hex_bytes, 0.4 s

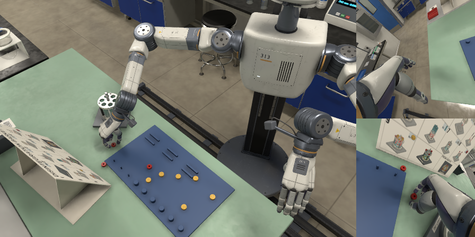R -337 993 769, 0 100 0, -88 0 -48, 14, tips 15 26 124, 15 68 125, 6 43 74, -10 40 66, -21 39 60. L 265 778 407, 0 100 0, 36 0 93, 96, tips 15 12 123, 21 -106 124, 4 -106 125, -13 -107 122, -28 -104 102. Base. Camera 1008, -4 74 67, 100 6 0

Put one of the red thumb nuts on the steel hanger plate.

800800800800800800F057FD8438018087BF7FE800800800800800800800800800800800800800800800000800800800800800800800800800800800800800800800800800800
